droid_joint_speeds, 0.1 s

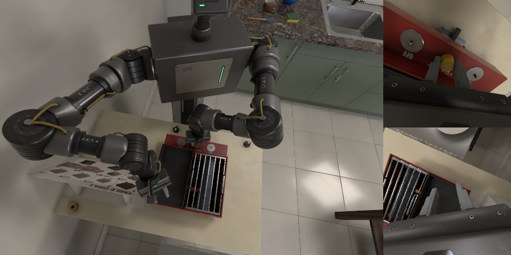R joints 112 41 -114 127 -63 -16 -21, 520 -239 258, 42 11 -90, 25 -97 0, 38. L joints 98 -17 -115 120 -62 -7 -141, 285 -37 123, 0 -1 -100, 9 100 -1, 29. Torso joints 847. Base. Camera 613 -175 1027, -42 13 -90, 21 98 5

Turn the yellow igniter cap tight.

[0.00, 0.00, 0.00, 0.00, 0.00, 0.00, 0.00, 0.65, 0.01, 0.01, -0.01, -0.02, 0.03, 0.01, -0.44, 0.78, 0.000, 0.000, 0.000, 0.00]
